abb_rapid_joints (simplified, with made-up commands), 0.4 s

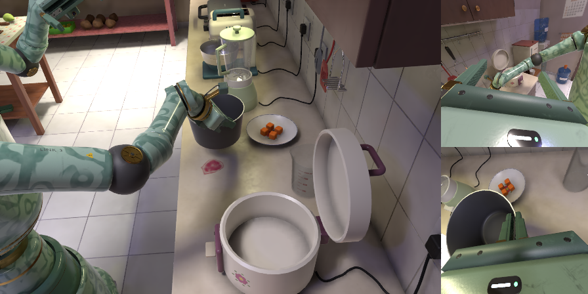R joints 68 7 -73 63 42 -66 -98, 684 -12 898, 70 12 -70, 5 -99 -13, 6. L joints 33 45 5 135 -90 72 -58, 380 147 1240, 26 -96 -7, -91 -22 -35, 110. Torso joints 333. Camera 312 -751 1498, 32 70 -64, 89 -45 -5
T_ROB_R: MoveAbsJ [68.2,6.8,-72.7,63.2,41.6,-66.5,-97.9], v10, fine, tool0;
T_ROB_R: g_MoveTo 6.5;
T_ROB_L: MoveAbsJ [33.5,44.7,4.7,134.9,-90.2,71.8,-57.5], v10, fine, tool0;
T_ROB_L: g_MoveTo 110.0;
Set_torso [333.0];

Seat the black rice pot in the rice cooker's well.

T_ROB_R: MoveAbsJ [70.8,14.8,-68.4,76.9,49.9,-78.3,-95.0], v200, fine, tool0;
T_ROB_R: g_MoveTo 0.0;
T_ROB_L: MoveAbsJ [33.4,44.7,4.8,134.9,-90.2,71.8,-57.5], v10, fine, tool0;
